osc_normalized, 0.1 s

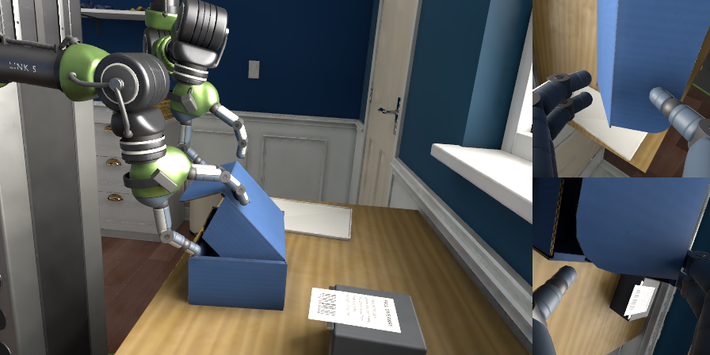R 377 -89 148, 51 52 -69, 45 51 73, 90, tips 0 -54 146, 12 53 147, -12 52 147. L 313 47 214, 44 17 -88, -83 -31 -47, 56, tips 0 37 145, 12 -37 146, -12 -36 146. Base. Camera 646 -591 378, -34 90 -27, 93 37 6

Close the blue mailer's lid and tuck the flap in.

[0.000, 0.000, 0.000, 0.000, 0.000, 0.000, -0.40, 0.000, 0.000, 0.000, 0.000, 0.000, 0.000, 0.000, 0.000, 0.000, 0.007, 0.005, -0.029, -0.004, 0.015, -0.001, 0.10, 0.000, 0.000, 0.000, 0.000, 0.000, 0.000, 0.000, 0.000, 0.000, 0.000, 0.000, 0.000]
